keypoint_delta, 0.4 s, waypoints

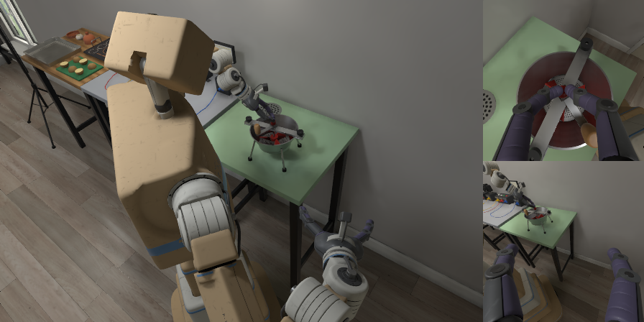R 143 659 462, 16 41 90, 97 12 -23, 126, tips 0 -74 146, 0 74 147. L 31 853 1087, 62 79 -2, -4 1 -100, 1, tips 0 10 146, 0 -8 145. Base. Camera 1046, -7 70 71, 99 10 0

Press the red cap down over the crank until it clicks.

R500500500500500500500500500 L500511499498500496499500505t500500500i500497502
